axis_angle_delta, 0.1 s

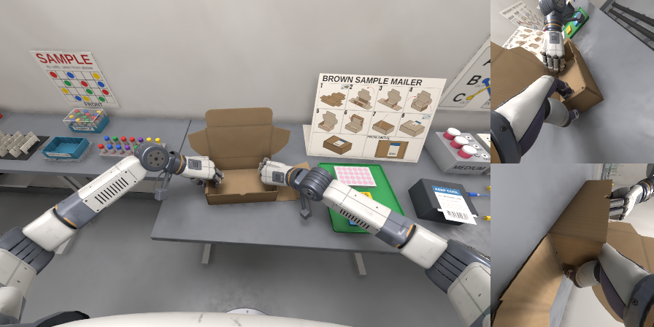R 590 -57 23, 79 3 -61, -6 100 -3, 0, tips 17 40 123, 25 52 125, 4 53 124, -12 52 120, -27 52 109. L 511 148 37, 19 -8 -98, -18 98 -12, 16, tips 15 -35 123, 23 -66 124, 6 -66 124, -10 -43 56, -22 -41 52. Base. Head 3 50. Camera 125 4 619, 64 4 -77, 6 -100 0

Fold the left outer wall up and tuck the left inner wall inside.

right position: 0.0 -0.1 -0.7; rotation: -0.79 0.61 -0.04 0.5; thumb: 0.2 2.3 -1.1; index: -0.6 -1.7 -0.8; middle: 0.0 -0.3 -0.2; ring: 0.0 -0.1 -0.1; little: 0.0 -0.1 0.0
left position: 0.0 0.2 -0.1; rotation: 0.80 0.58 0.13 0.6; gripper: 0.1; thumb: 0.3 -2.5 -1.1; index: -0.1 1.2 -0.4; middle: 0.0 1.0 -0.3; ring: 0.0 0.0 0.0; little: 0.0 0.0 0.0
base: 0.0 0.0 0.0
